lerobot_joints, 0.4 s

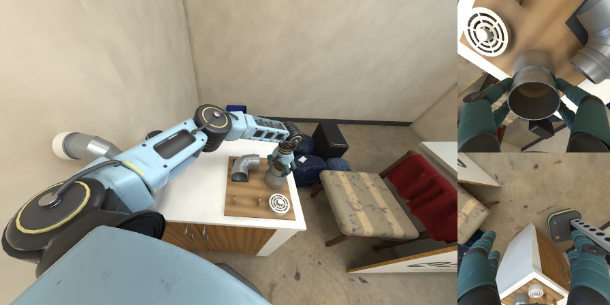R joints 9 96 -27 103 -83 72 24, 380 -472 207, -2 8 -100, -97 25 4, 112, tips 19 -66 131, 19 66 131, -19 66 131, -19 -66 131. L joints 85 6 -115 50 -80 61 112, 600 63 136, 11 -4 -99, 36 93 0, 60, tips 19 38 130, 19 -38 131, -19 -39 131, -19 40 131. Torso joints 916. Base. Head 32 48. Camera 121 39 714, 56 35 -75, 53 -85 0
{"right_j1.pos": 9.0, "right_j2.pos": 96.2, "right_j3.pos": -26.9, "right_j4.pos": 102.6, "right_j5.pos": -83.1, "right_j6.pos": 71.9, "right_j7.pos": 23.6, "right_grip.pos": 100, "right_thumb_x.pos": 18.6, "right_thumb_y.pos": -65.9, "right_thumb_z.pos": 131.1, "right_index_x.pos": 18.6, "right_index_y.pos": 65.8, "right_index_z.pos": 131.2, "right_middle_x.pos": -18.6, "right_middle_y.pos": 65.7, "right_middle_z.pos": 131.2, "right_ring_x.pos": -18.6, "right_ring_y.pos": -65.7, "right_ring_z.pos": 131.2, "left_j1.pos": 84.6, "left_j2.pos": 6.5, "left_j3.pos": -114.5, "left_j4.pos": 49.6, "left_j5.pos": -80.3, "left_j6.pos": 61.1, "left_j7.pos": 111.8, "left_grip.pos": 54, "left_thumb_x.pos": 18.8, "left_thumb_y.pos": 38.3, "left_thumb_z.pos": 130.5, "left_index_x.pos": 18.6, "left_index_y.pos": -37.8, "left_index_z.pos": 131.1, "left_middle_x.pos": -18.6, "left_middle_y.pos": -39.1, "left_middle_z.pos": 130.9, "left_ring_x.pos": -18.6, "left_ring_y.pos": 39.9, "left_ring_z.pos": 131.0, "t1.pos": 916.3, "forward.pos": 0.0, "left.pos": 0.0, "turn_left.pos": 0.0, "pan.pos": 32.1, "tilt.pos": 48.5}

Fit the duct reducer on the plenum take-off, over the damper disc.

{"right_j1.pos": 9.0, "right_j2.pos": 96.4, "right_j3.pos": -27.0, "right_j4.pos": 102.7, "right_j5.pos": -83.0, "right_j6.pos": 71.7, "right_j7.pos": 23.6, "right_grip.pos": 100, "right_thumb_x.pos": 18.6, "right_thumb_y.pos": -65.8, "right_thumb_z.pos": 131.2, "right_index_x.pos": 18.6, "right_index_y.pos": 65.7, "right_index_z.pos": 131.2, "right_middle_x.pos": -18.6, "right_middle_y.pos": 65.7, "right_middle_z.pos": 131.2, "right_ring_x.pos": -18.6, "right_ring_y.pos": -65.7, "right_ring_z.pos": 131.2, "left_j1.pos": 87.0, "left_j2.pos": 7.6, "left_j3.pos": -114.0, "left_j4.pos": 52.1, "left_j5.pos": -80.0, "left_j6.pos": 62.7, "left_j7.pos": 112.7, "left_grip.pos": 40, "left_thumb_x.pos": 18.6, "left_thumb_y.pos": 16.0, "left_thumb_z.pos": 126.5, "left_index_x.pos": 18.6, "left_index_y.pos": -4.5, "left_index_z.pos": 123.1, "left_middle_x.pos": -18.6, "left_middle_y.pos": -4.7, "left_middle_z.pos": 122.8, "left_ring_x.pos": -18.6, "left_ring_y.pos": 5.4, "left_ring_z.pos": 123.1, "t1.pos": 916.3, "forward.pos": -0.2, "left.pos": 0.0, "turn_left.pos": 0.0, "pan.pos": 32.0, "tilt.pos": 48.5}
